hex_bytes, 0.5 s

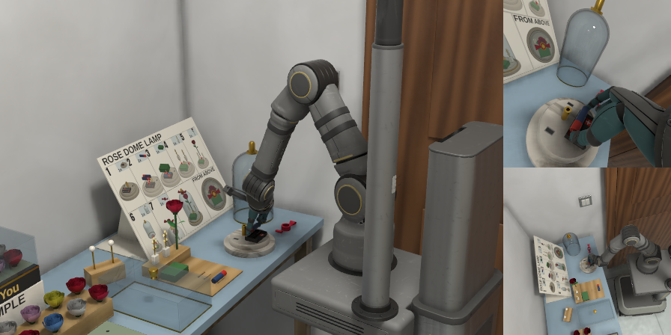R -9 809 1697, -30 94 16, 50 1 87, 29, tips 12 12 105, 13 69 105, 5 38 52. Base. Camera 867, -1 35 94, 100 2 0

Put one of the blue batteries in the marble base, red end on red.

7DA7FD85581E8037F5D528047ED8017FC812803800800800800800800
